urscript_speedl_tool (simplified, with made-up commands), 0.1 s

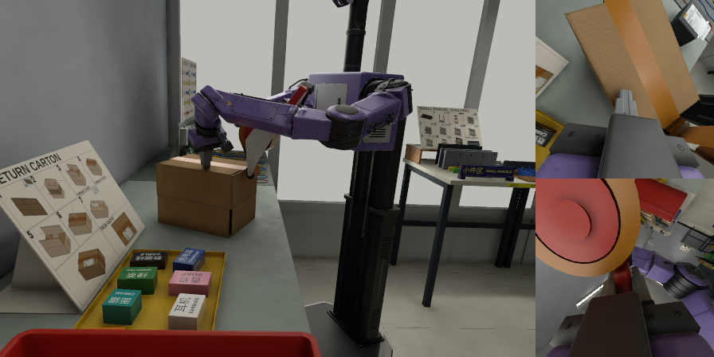R 44 78 990, -37 0 -93, 75 58 -30, 26. L -171 227 1009, -13 85 51, 85 -18 50, 0. Base. Camera 438, 1 25 97, 100 -5 0

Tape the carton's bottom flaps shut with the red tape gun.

right: speedl(in_tool([-0.054, -0.236, -0.012, -0.03, -0.05, 0.12]), a=5)
right: rq_move(211)
left: speedl(in_tool([0.000, 0.000, 0.000, 0.00, 0.00, 0.00]), a=5)
left: rq_move(255)
set_base([0.000, 0.000, 0.00])
